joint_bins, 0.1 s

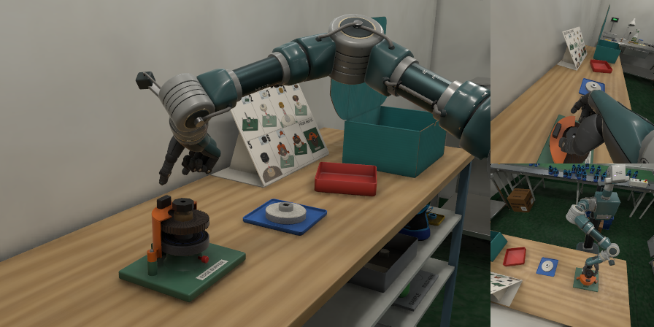R joints 115 20 -120 80 -102 97 -18, 664 -155 201, 47 -7 -88, -16 -99 -1, 35, tips 15 12 125, 15 79 125, 6 44 74, -10 40 66, -21 39 60. Torso joints 664. Base. Camera 160 743 538, 36 -89 -29, -93 -38 1

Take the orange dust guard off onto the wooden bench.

124 126 127 123 126 125 128 81 128 125 128 128 126 128 128 128 128 128 128 128 128 128 128 128 128 128 128
